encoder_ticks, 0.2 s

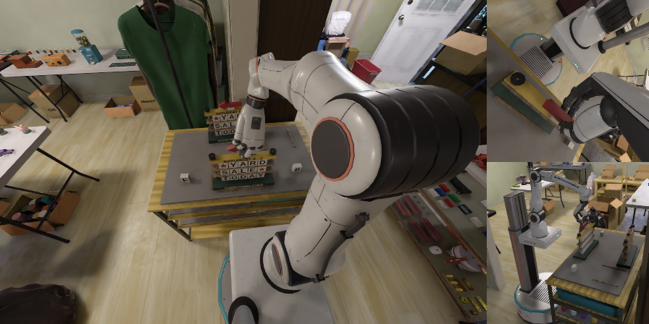R joints -4 2 108 -16 105 139, 476 98 292, 34 33 -88, -93 1 -36, 15, tips 20 48 176, 34 85 178, 9 84 177, -15 61 79, -31 59 72. Torso joints 540. Base. Head -6 53. Camera 14 149 798, 60 -6 -80, -11 -99 0
2002,2076,3275,1864,3238,3625,15,20,48,176,34,85,178,9,84,177,-15,61,79,-31,59,72,540,0,0,2048,1978,2651

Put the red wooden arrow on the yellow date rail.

2001,2140,3210,1808,3345,3591,0,20,61,173,33,79,176,9,75,173,-15,61,79,-30,59,72,540,0,0,2048,1978,2651
